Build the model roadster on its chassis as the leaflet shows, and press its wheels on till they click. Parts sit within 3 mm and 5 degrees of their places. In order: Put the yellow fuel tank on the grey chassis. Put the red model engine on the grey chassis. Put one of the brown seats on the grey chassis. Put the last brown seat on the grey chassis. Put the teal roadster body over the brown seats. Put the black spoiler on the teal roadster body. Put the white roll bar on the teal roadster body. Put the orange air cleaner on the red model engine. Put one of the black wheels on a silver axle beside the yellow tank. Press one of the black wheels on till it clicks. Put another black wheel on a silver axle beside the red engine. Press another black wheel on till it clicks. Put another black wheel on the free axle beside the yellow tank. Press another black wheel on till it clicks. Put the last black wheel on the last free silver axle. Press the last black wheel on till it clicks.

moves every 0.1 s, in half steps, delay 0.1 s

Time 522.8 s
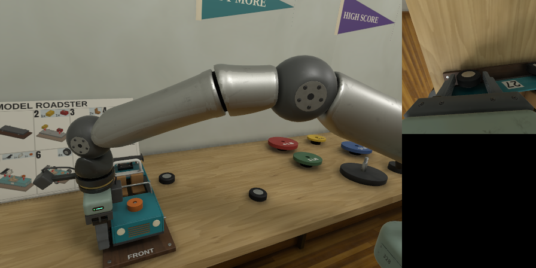C518 R448593354496599510461489592064e537510339

R498448488508500504500
R493440481515500506500
R485458476522500509500
R478488480525500510460
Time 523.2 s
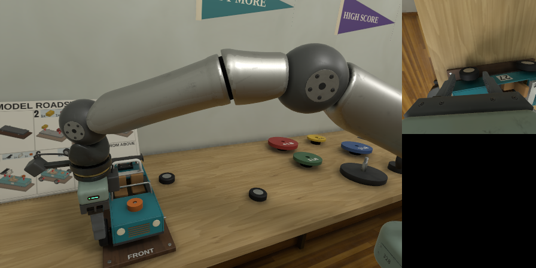C518 R447583351494599515461484591064e539505336

R483526493517500507460
R487552511508500504460
R491552518503500501472
R495536510
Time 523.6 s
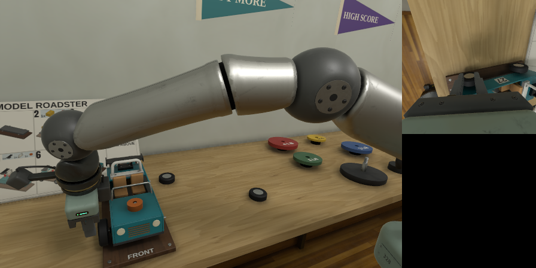C518 R444587350489595528463470588019e538508330

R499518504
hold
hold
hold
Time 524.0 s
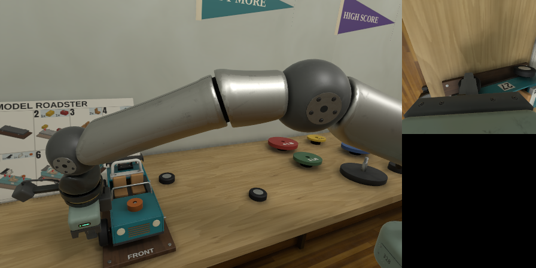C518 R443592351489595528463470588000e537511330

hold
hold
R505500502
R508500504
R510500503
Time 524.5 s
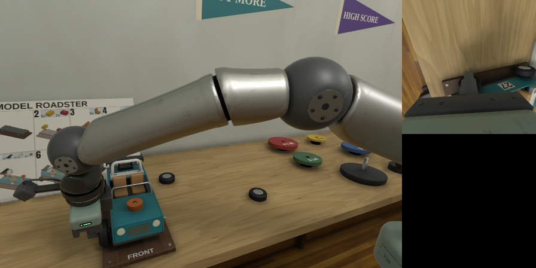C518 R444592352488595528463470588000e537510330

R510502503499502498500
R513502506501502496500
R518502509
R520502510502502495500
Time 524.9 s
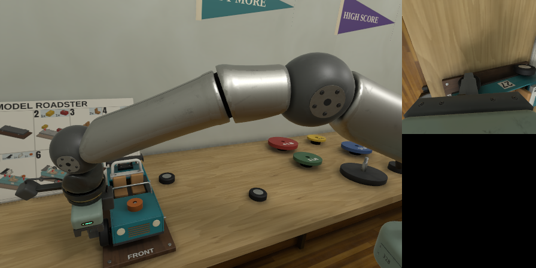C518 R444592352488595528463470588000e538509330

R523504511504504492500
R527504512503504490500
R531504515
R503496501500500500500
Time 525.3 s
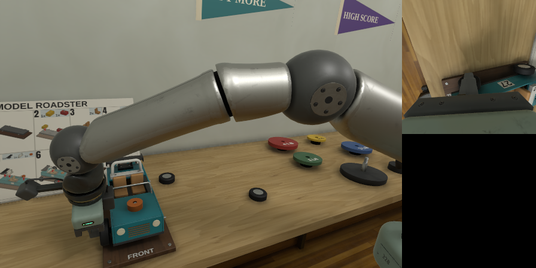C518 R444591352488595528463469588000e538508330

hold
hold
hold
hold
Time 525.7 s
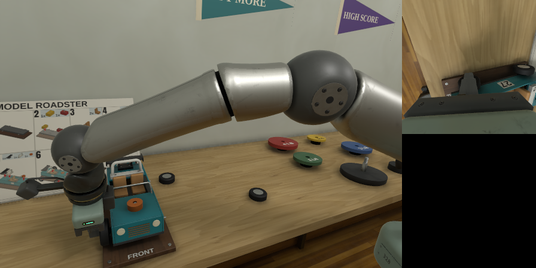C518 R444591352488595528463469588000e538508330

hold
R508480497
R507458489
R509424478
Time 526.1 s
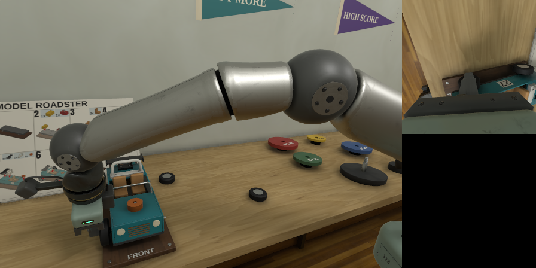C518 R444590351488595528463469588000e538508330

R512402473
R533404484500500494500
R560422507501500485540
R587464537500500477540
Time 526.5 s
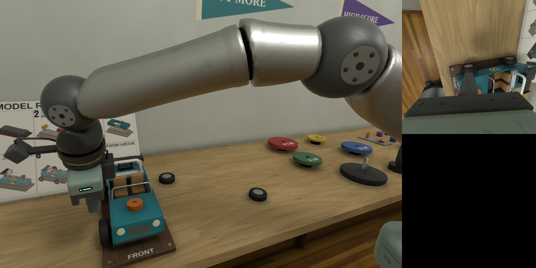C518 R450570348491595528462470588000e543498328

R605510563500502470540
R613532575501502468540
R615534576502502470537
R615534576502504470500
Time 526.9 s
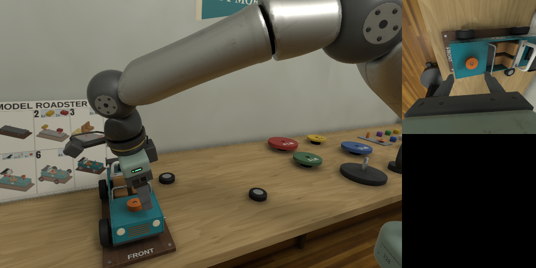C518 R470570359509595529458477588072e550487332

R614534577501504468500
R613532575501504468500
R613530575502504470500
R614530577504504469500
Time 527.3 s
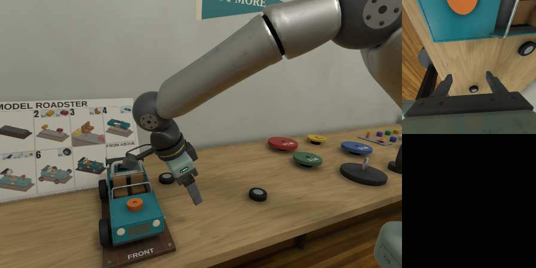C518 R498578377534590529456488589080e554482338

R613530575504506469500
R613530575504506469500
R610528574503506472500
R599526565503506473500
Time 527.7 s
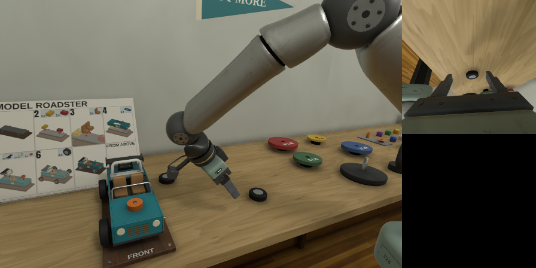C518 R524585393554579529457496590080e555482344

R585522557503506478500
R560522538504504486500e489516510
R537520521502502493500e491512503
R517512507
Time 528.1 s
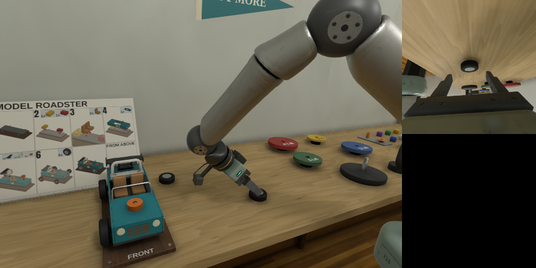C518 R540590404566570529460500592080e553485349

hold
hold
hold
hold
hold
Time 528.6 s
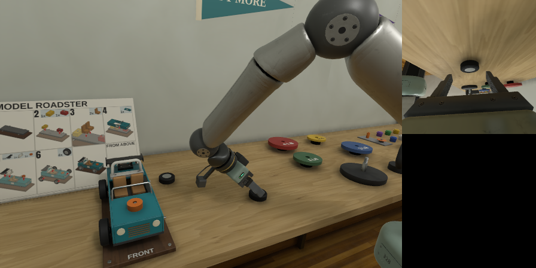C518 R542591404566569528461500592080e553486349

hold
R506510504
R513520508
R522530514
R529534515
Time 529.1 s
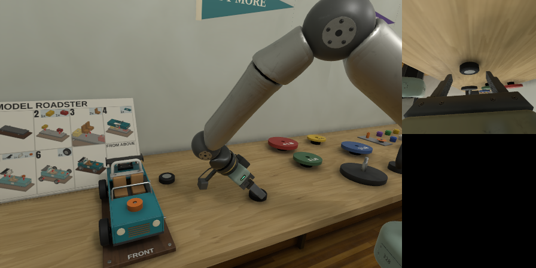C518 R543594406566569528460500592080e552486350

R525528512
R518518509
R508510506
hold
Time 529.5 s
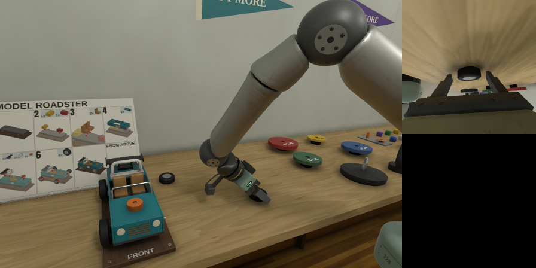C518 R548599408566569528461500592080e551488352

R500500500
R499500498500500500460
R500500500500500500460
R500500500500500500460
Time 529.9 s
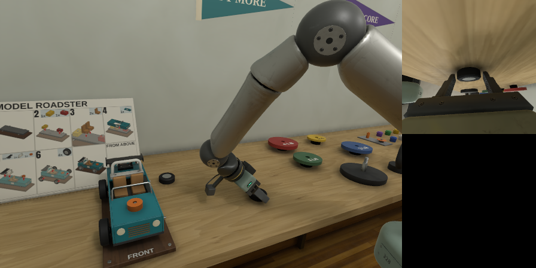C518 R548600408566569528461500592055e551489352

R500500500500500500490
R500500500500500500490
R500500500500500500490
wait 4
R500482500
R496464499499500503500
R471460502493500517500
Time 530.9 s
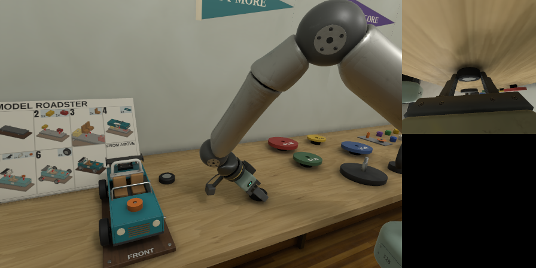C518 R548598408566569528461500592055e551488352

R442468503485500531500
R415484506480500545500
R396498506475500555500
R387500505472502560500
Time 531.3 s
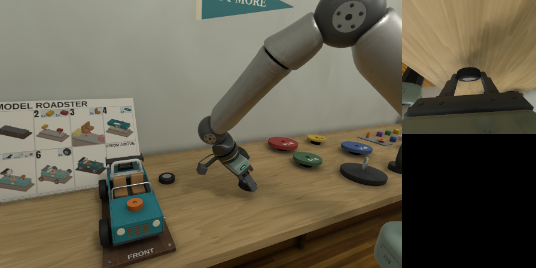C518 R537592409549584521460500592055e559480355

R386500506473502562500
R384498507473500562500
R384496507473500562500
R383496505474500564500
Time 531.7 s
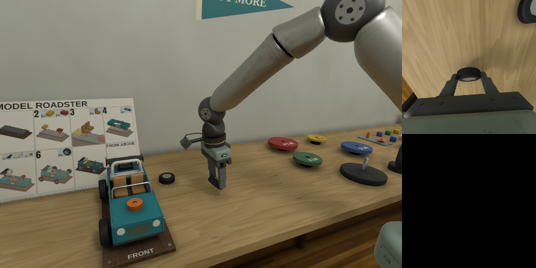C518 R512591410507600502461500592055e567478368

R383494505474500564500
R384490507473502562500
R390490506472502560500
R399496503478500552500
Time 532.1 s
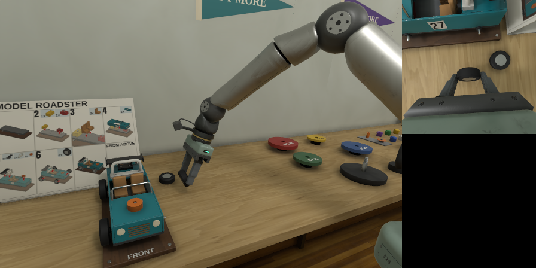C518 R490590412467593486461500592055e573483386

R413506500482500540500
R440518491490502525500
R465524491
R485518493
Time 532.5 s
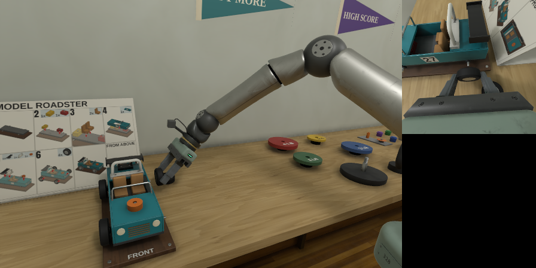C518 R468591412437573474461500592055e575497401

hold
hold
hold
hold
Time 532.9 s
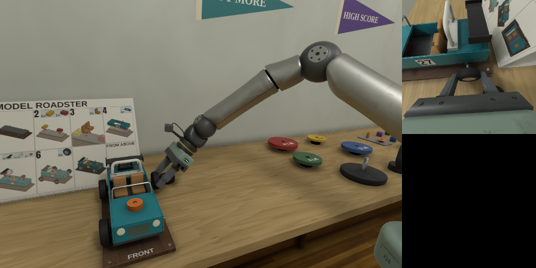C518 R466593411436572474462500592055e574499402

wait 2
R499500498
R497498499
R495498498
R495500498
R492500496
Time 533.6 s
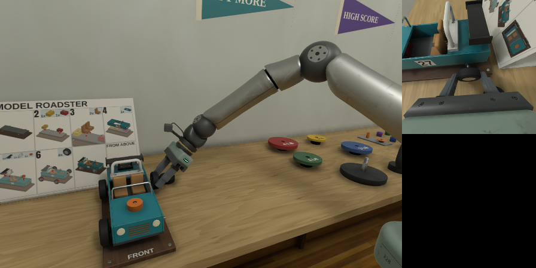C518 R466593411436572474462500592055e574499402

R492500496
R492500496
R490500497
R490500497
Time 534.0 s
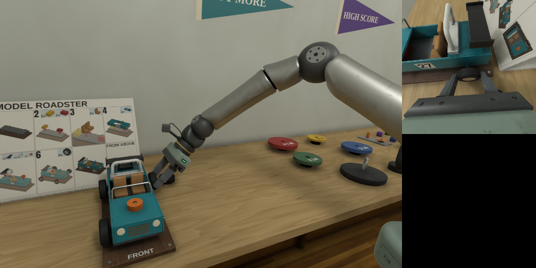C518 R464593410436572474462500592055e573500401

R490500497
R492500496
R490500495
R487500494
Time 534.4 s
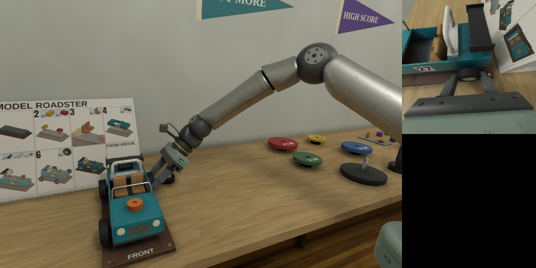C518 R463593410436572474462500592055e571500400

R483500493
R480500492499500503500
R476500491
R475500490
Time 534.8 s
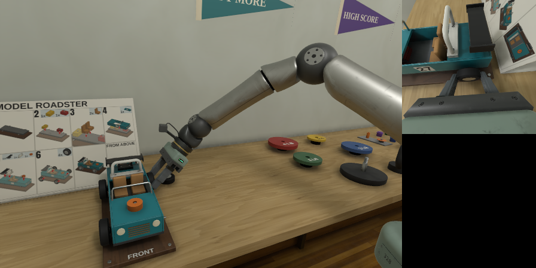C518 R463593410437573473461500592055e571501400

hold
hold
R488500496501500502500
R498500501500500500500e496496495
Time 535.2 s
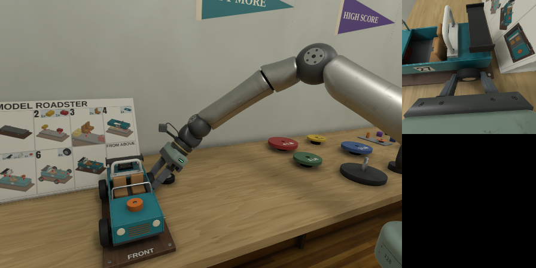C518 R463593410437573473461501592055e570501400

R498500501
R498502501500500500510
hold
hold
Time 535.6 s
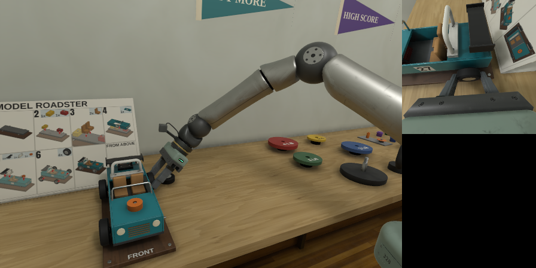C518 R463593410437573473461501592065e570500399

hold
hold
hold
R510490503
R519480506501500497500
